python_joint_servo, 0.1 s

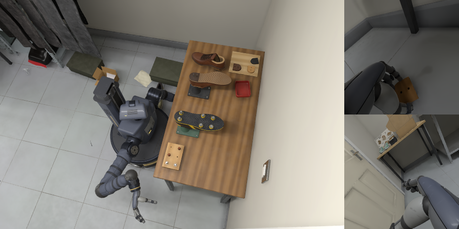R joints 36 103 16 115 -126 98 -47, 394 -559 794, 94 -19 -30, -22 -97 -6, 96, tips 15 -12 123, 21 106 124, 4 106 125, -13 107 122, -28 104 102. L joints -9 29 1 94 -4 -62 79, 447 457 40, 18 -9 -98, -44 -90 0, 36, tips 15 -10 125, 15 -79 125, 6 -45 66, -10 -41 58, -22 -41 53. Torso joints 60. Base. Camera 646 -564 2378, -20 35 -92, 93 36 -7
right.servo_j([0.632, 1.795, 0.287, 2.005, -2.205, 1.717, -0.819])
right.gripper.move(0.096)
right.move_thumb(0.015, -0.012, 0.123)
right.move_index(0.021, 0.106, 0.124)
right.move_middle(0.004, 0.106, 0.125)
right.move_ring(-0.013, 0.107, 0.122)
right.move_little(-0.028, 0.104, 0.102)
left.servo_j([-0.155, 0.499, 0.016, 1.642, -0.077, -1.085, 1.374])
left.gripper.move(0.036)
left.move_thumb(0.015, -0.010, 0.125)
left.move_index(0.015, -0.079, 0.125)
left.move_middle(0.006, -0.045, 0.066)
left.move_ring(-0.010, -0.041, 0.058)
left.move_little(-0.022, -0.041, 0.053)
torso.move(0.060)
base.move(0.000, 0.000, 0.000)

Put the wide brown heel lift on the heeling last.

left.servo_j([-0.180, 0.504, -0.022, 1.627, -0.067, -0.997, 1.332])
left.gripper.move(0.021)
left.move_thumb(0.015, -0.017, 0.124)
left.move_index(0.016, -0.073, 0.125)
left.move_middle(0.006, -0.044, 0.066)
left.move_ring(-0.010, -0.041, 0.059)
left.move_little(-0.021, -0.041, 0.053)
